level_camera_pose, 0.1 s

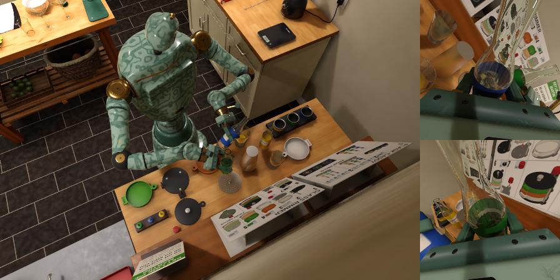R 92 1196 464, 93 35 -15, -16 0 -99, 57. L 115 1191 597, 42 36 -83, -51 -66 -55, 57. Base. Camera 1444, 0 90 44, 100 0 0
R523799366593535485484500401057 L529798399542536417449434445057 B500500500

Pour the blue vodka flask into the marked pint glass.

R523799366593535485484499401047 L522807400530531410449425457047
